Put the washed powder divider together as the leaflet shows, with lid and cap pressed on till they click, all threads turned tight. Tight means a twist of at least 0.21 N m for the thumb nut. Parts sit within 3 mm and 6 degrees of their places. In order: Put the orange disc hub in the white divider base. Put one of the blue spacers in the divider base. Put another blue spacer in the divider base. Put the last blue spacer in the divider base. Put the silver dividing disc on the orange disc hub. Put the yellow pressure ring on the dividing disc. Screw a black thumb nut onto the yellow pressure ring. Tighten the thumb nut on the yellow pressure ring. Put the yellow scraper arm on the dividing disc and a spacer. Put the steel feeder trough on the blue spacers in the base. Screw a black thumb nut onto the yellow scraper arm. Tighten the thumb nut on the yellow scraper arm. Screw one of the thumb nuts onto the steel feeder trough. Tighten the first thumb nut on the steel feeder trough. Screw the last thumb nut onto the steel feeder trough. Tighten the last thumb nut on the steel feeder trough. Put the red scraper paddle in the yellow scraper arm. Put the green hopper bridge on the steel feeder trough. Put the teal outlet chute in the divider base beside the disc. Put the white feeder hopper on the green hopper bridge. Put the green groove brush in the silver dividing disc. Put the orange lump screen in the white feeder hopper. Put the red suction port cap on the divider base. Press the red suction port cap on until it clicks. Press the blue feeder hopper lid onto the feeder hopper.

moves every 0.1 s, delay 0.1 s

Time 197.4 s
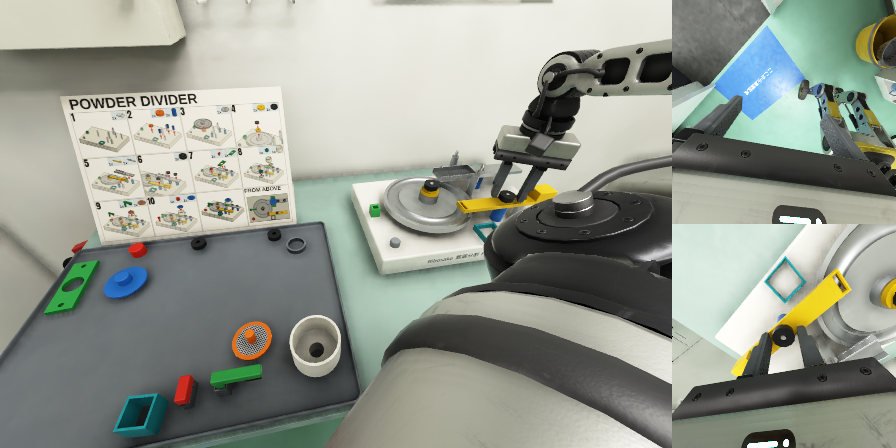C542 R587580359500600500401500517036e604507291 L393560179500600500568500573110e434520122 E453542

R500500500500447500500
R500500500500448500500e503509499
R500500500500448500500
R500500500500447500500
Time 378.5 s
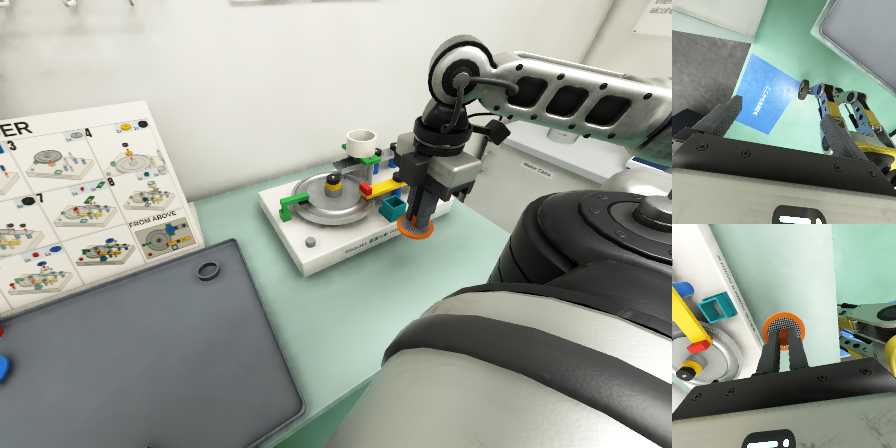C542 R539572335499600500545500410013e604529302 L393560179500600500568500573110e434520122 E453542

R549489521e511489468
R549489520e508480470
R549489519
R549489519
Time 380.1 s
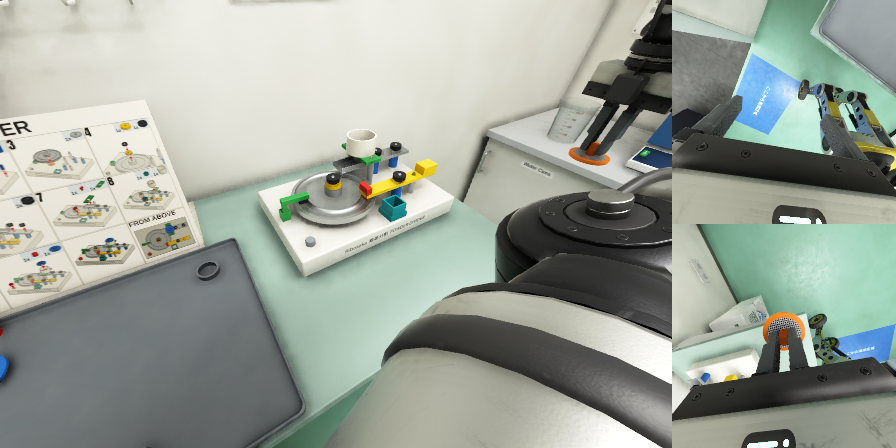C542 R617556361500600500544500410013e606515291 L393559179500600500568500573110e434520122 E453542

R503503501
hold
hold
hold
B500500503
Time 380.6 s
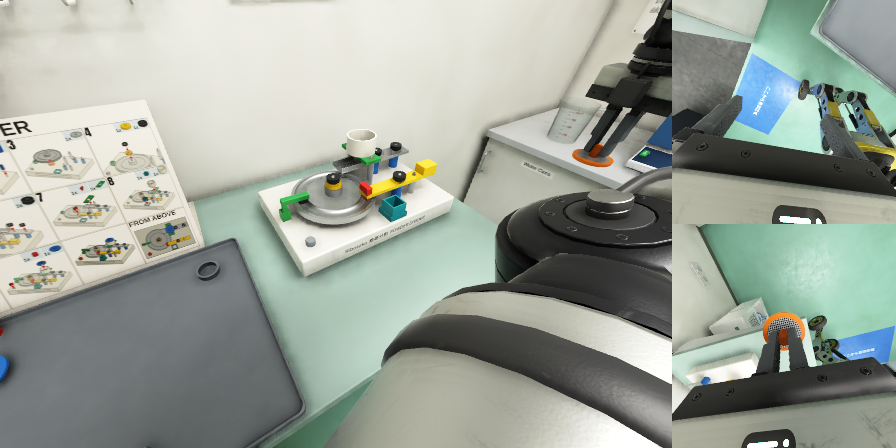C542 R619557361500600500544500410013e606515292 L393559179500600500568500573110e434520122 E453542

B500500512
B500500525
R499500501 L500500499 B500500539
B500500550
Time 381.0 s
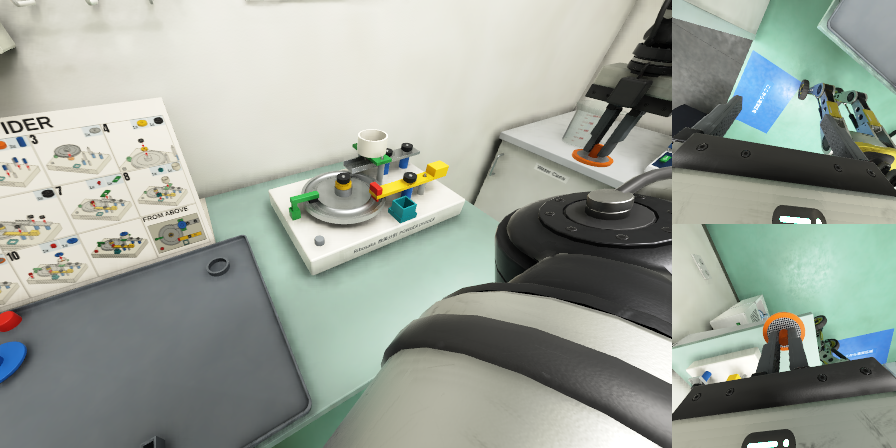C542 R618557361500600500544500410013e606515292 L393559179500600500568500573110e434520122 E453542

R499500501 L500500499 B500500559
B500500567
B500500572
R499500500 B500500574
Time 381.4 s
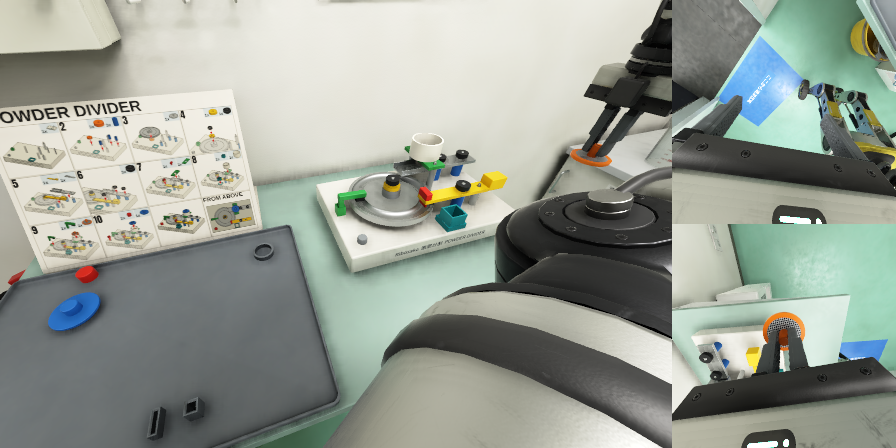C542 R618557362500600500544500410013e606515292 L393559179500600500568500573110e435520122 E453542

B500500574
B500500572
B500500567
B500500559
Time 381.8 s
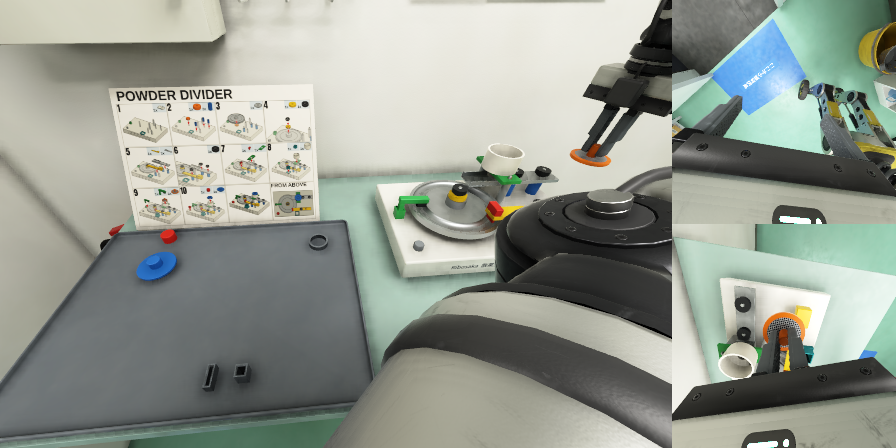C542 R618557362500600500544500410013e606515292 L393559179500600500568500573110e435520122 E453542

R501500500 B500500550
B500500539
R501500499 B500500527
L500500501 B500500513
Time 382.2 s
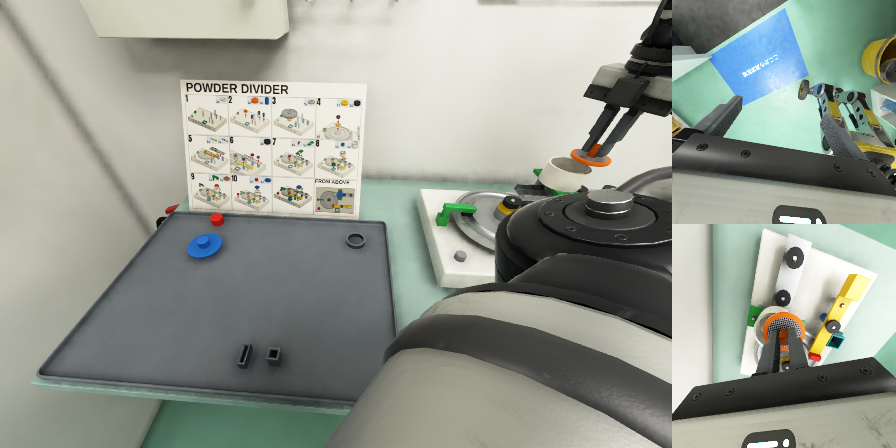C542 R618557362501600500544499410013e606515292 L393559179500600500568500573110e435520122 E453542

R502499499
L500500501
R500500500
hold
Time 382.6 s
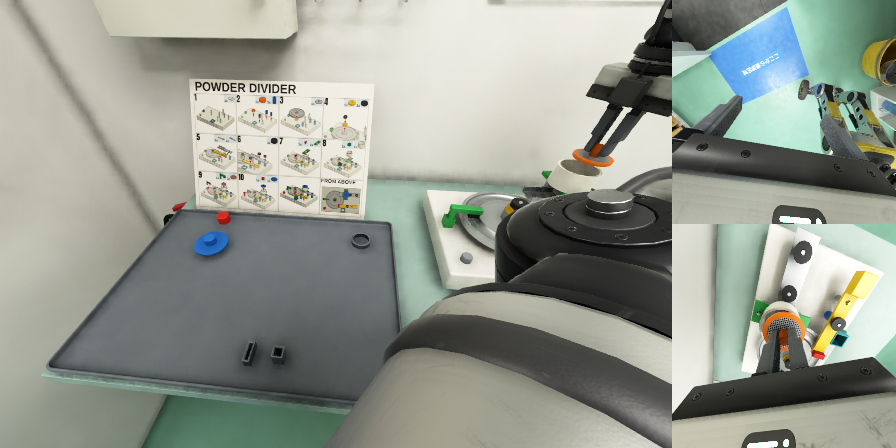C542 R619557361500600500544500410013e606515292 L393559179500600500568500573110e434520122 E453542

hold
hold
R498497502500501500500
R496496503
R496502503500501500500
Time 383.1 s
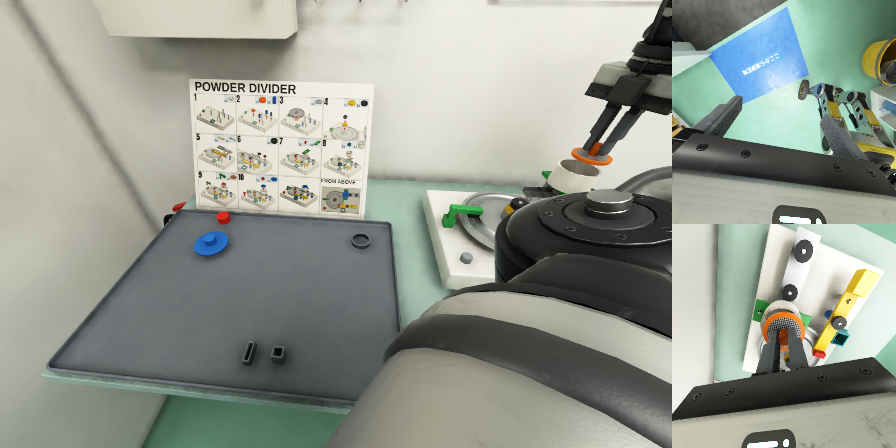C542 R618556362500600500543500410013e606515292 L393559179500600500568500573110e434520122 E453542

R498509501
R499510500
R500507500
R500504500
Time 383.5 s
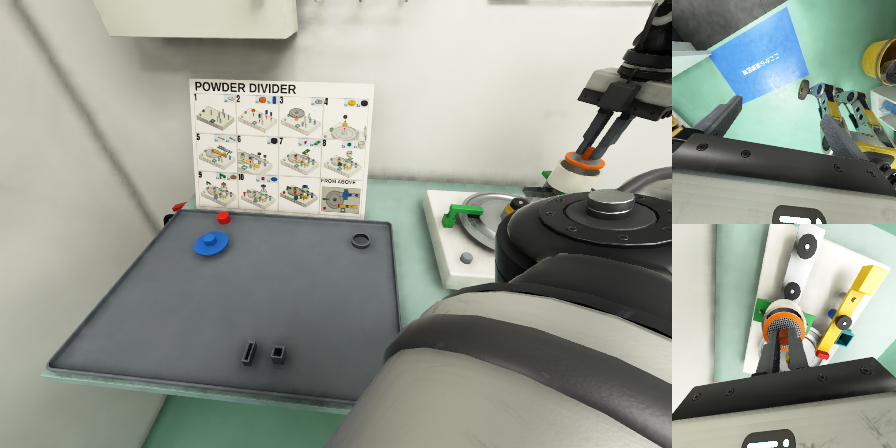C542 R617559362500600500543500409013e606516292 L393559179500600500568500573110e434520122 E453542

hold
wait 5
R501501500
R501502500
R501504500
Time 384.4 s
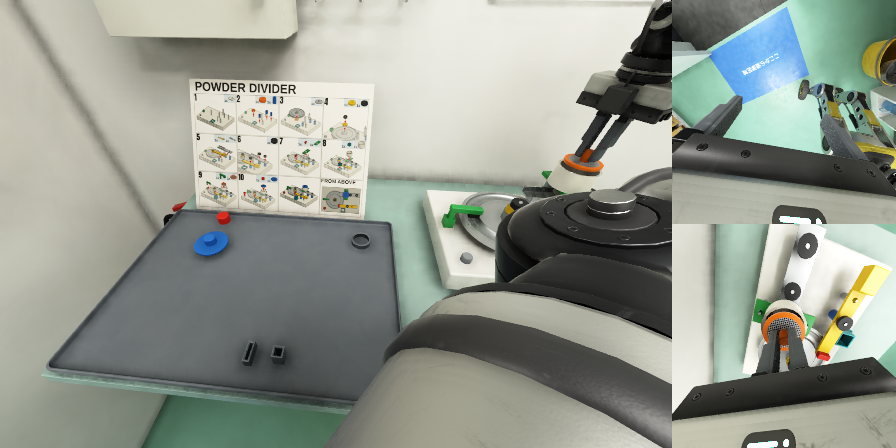C542 R617560362500600500542500409013e606516292 L393559179500600500568500573110e434520122 E453542

R500505500
R500505500
R500505500
R500505500
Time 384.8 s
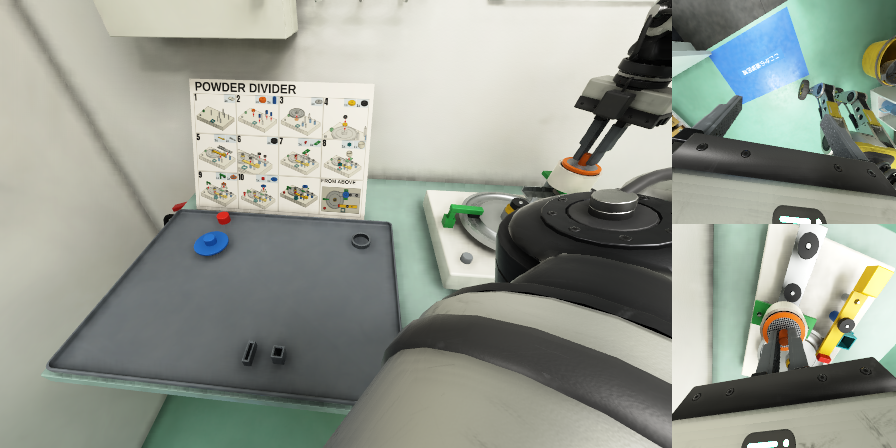C542 R618562362500600500543500410013e607517292 L393559179500600500568500573110e434520122 E453542

R500505500
R500504500
R500504500
R500505500
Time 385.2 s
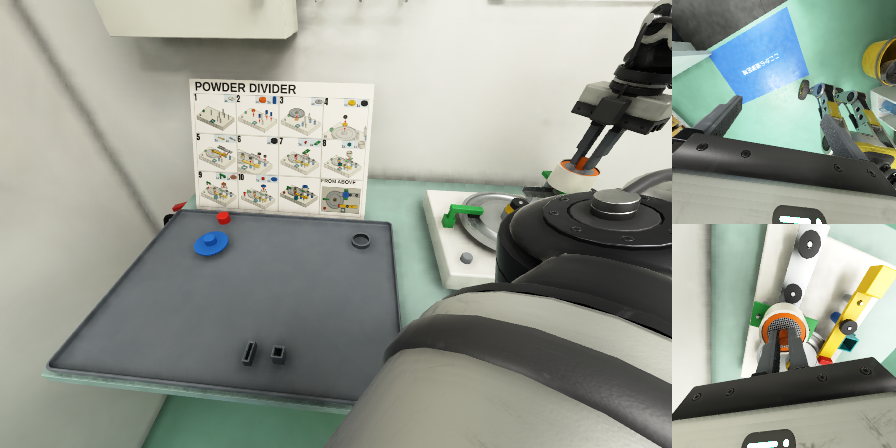C542 R617564362500600500543500410013e607517292 L393559179500600500568500573110e434520122 E453542

R500505500
R500505500
R500505500
R500505500
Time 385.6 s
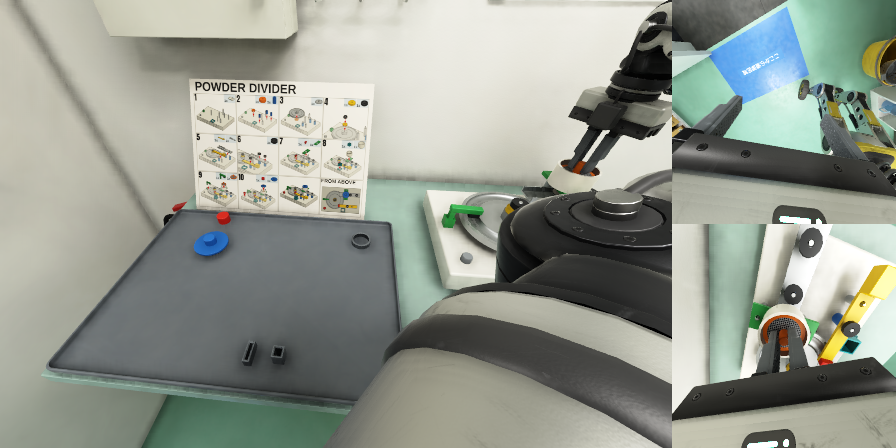C542 R617566362500600500543500409013e607518291 L393559179500600500568500573110e434520122 E453542

R500505500
R500505500
R500505500
R500504500
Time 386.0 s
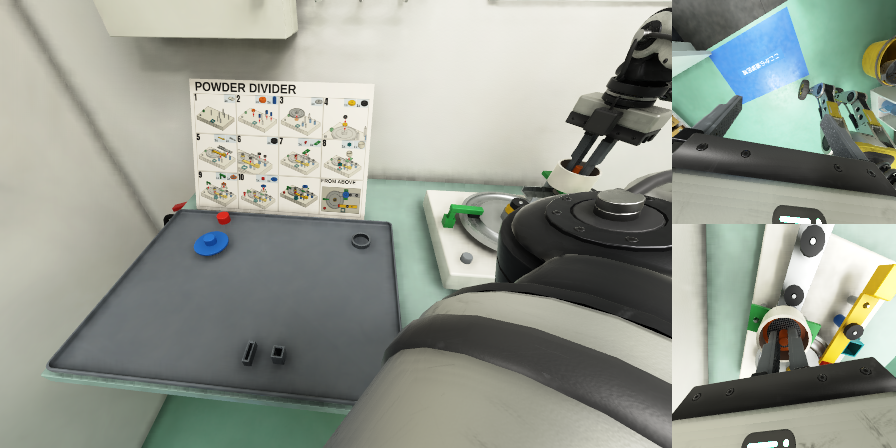C542 R617569362500600500543500409013e607519291 L393559179500600500568500573110e434520122 E453542

R500504500
R500504500
R500504500
hold
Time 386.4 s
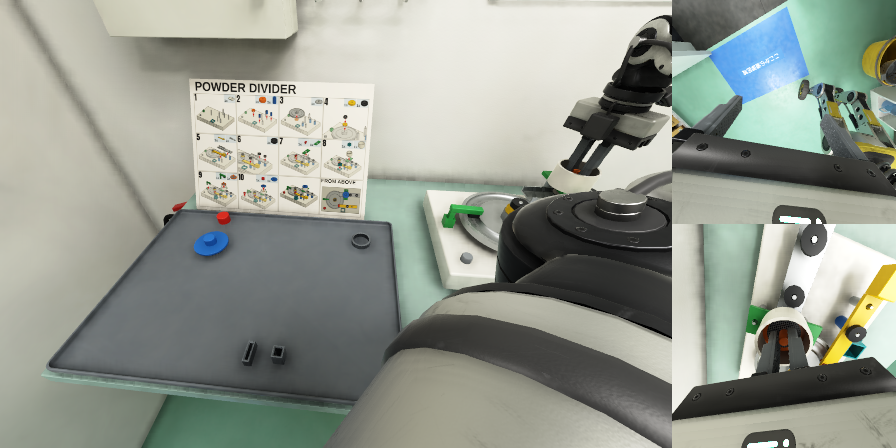C542 R618571362500600500543500410013e607519291 L393559179500600500568500573110e434520122 E453542

hold
R500501500500500500510
R500501500500500500508
hold
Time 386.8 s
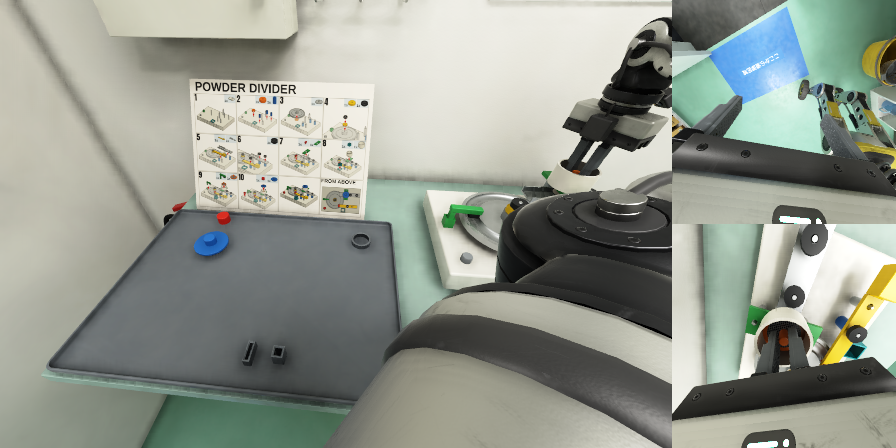C542 R617571362500600500543500410023e607519291 L393559179500600500568500573110e434520122 E453542

hold
R500495500
R500485500
R499477500
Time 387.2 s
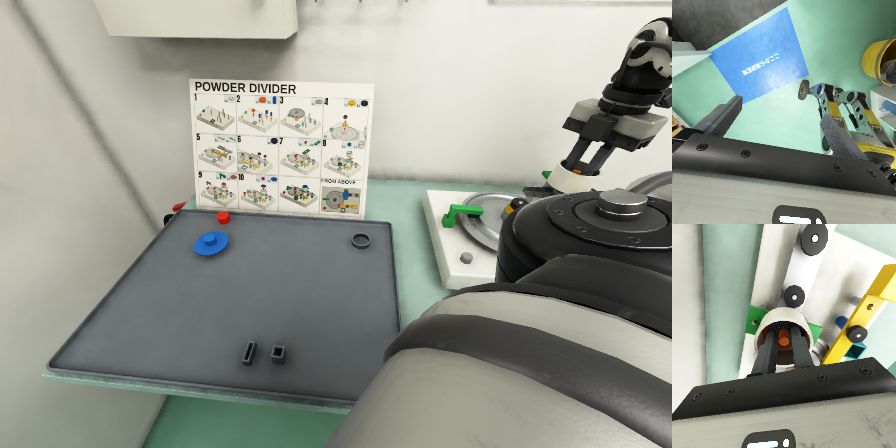C542 R617569362500600500543500410021e607518291 L393559179500600500568500573110e434520122 E453542

R496474500e498494502
R488477501500499500525e498495502
R477484501e499497502
R465491502500497500500
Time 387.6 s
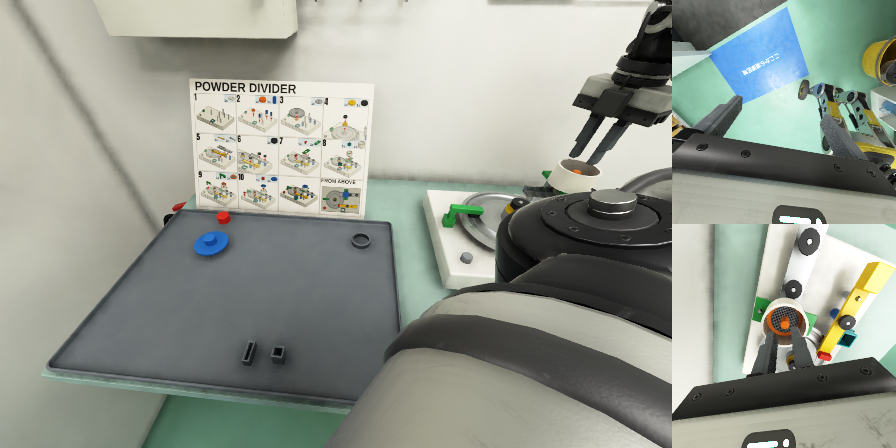C542 R614559363500600500543500410038e606516292 L393559179500600500568500573110e434520122 E453542

R454496502500494501500
R447501502500492501500
R445506502500491500500
R445510502500490500500
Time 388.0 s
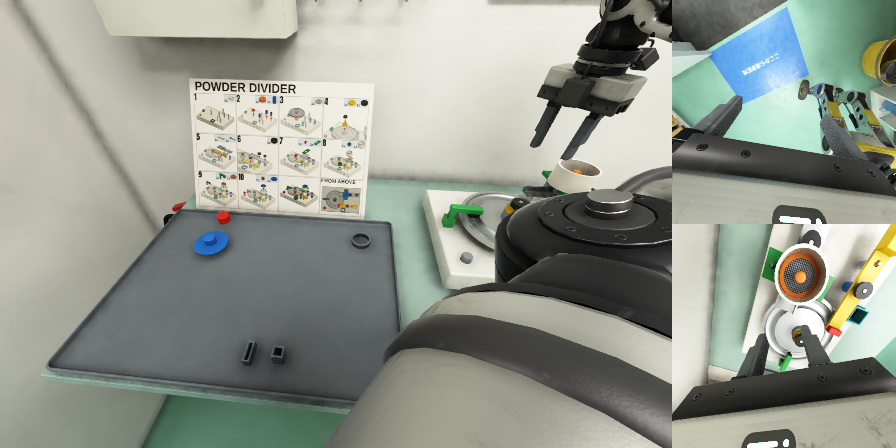C542 R593558364500600500551500414046e605515294 L393559179500600500568500573110e434520122 E453542

R445511503500490501500
R445510503500490501500e493508523
R446510502499490501500
R446511502500490501500
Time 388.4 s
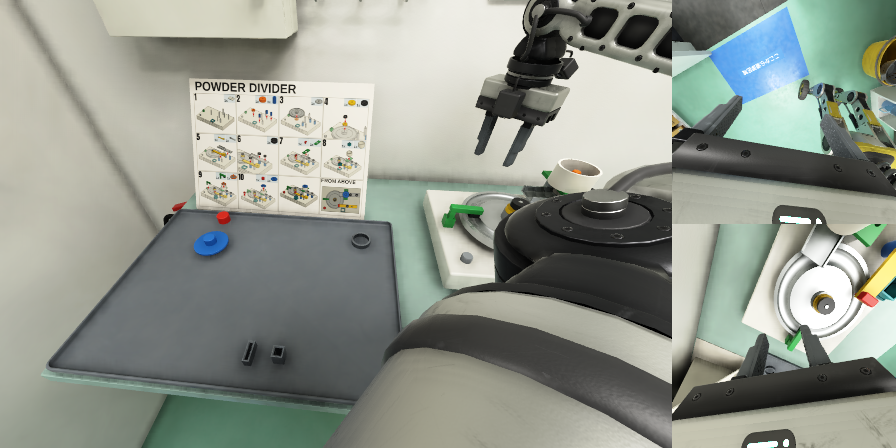C542 R569562365500600500564500423046e602518303 L393559179500600500568500573110e434520122 E453542

R445511502500491500500
R445510502500491500500
R445510502500490501500
R446511502500490501500
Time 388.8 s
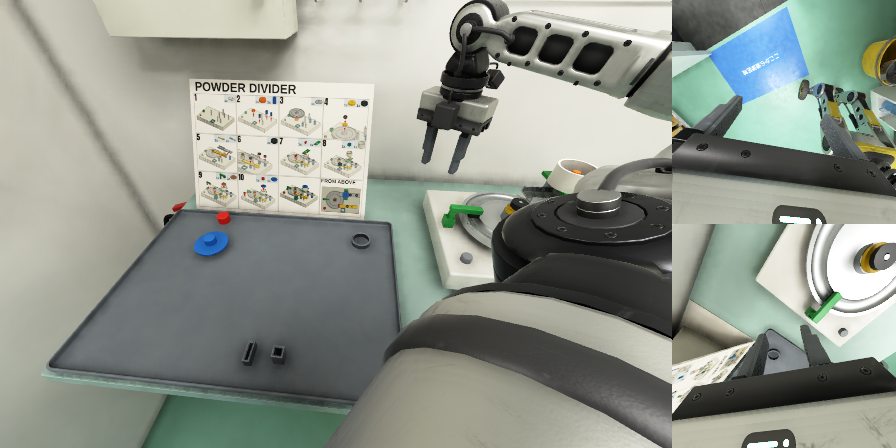C542 R545567366500600500574500433046e595523318 L393559179500600500568500573110e434520122 E453542

R446511503500490500500
R445510503500490500500
R445510502500490500500
R446510502500491500500
